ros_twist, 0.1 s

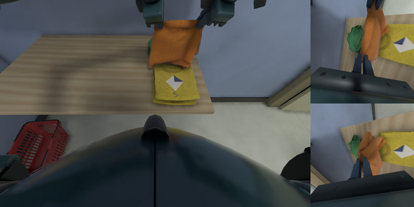R 558 -153 1007, 60 17 -78, -79 0 -61, 7. L 556 -16 1006, 59 -19 -78, -80 1 -60, 6. Base. Head 0 55. Camera 101 0 1183, 57 0 -82, 0 -100 0

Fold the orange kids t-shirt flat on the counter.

right_twist: {linear: {x: 0.000, y: 0.000, z: 0.000}, angular: {x: 0.00, y: 0.00, z: 0.00}}
right_gripper: {position: 0.006}
left_twist: {linear: {x: 0.000, y: 0.000, z: 0.000}, angular: {x: 0.00, y: 0.00, z: 0.00}}
left_gripper: {position: 0.006}
cmd_vel: {linear: {x: 0.000, y: 0.000}, angular: {z: 0.00}}
head: {pan: 0.00, tilt: 0.00}
